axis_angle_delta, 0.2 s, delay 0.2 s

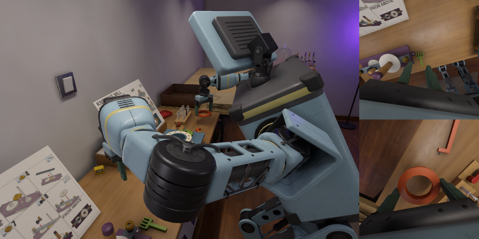R 429 -526 76, 2 1 -100, 66 75 1, 100. L 484 309 211, -1 -1 -100, -49 -87 1, 34. Base. Camera 168 761 620, 29 -86 -41, -95 -30 -4

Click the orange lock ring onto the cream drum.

right position: 0.7 8.8 4.7; rotation: 0.03 0.04 1.00 5.6; gripper: 9.1
left position: 0.0 0.0 0.0
base: 0.0 0.0 0.0
